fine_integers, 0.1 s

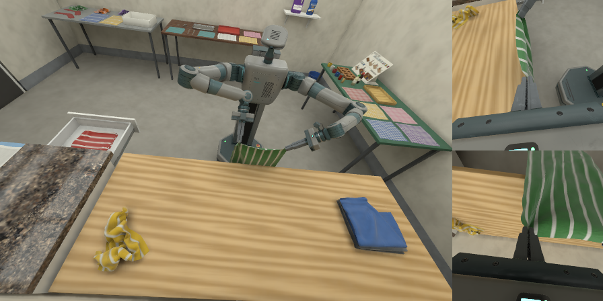R 586 -137 1019, 71 0 -71, 0 100 0, 3. L 596 162 1018, 0 -71 -71, -100 0 0, 2. Base. Camera 1278 -238 1752, -63 3 -77, -8 99 11
58609,-13718,101925,4,23560,23,281,59645,16159,101795,17556,-17654,7283,172,0,0,0

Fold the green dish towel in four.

58633,-14467,101941,1,23564,15,536,59648,16157,101790,17553,-17648,7273,0,6,-24,0
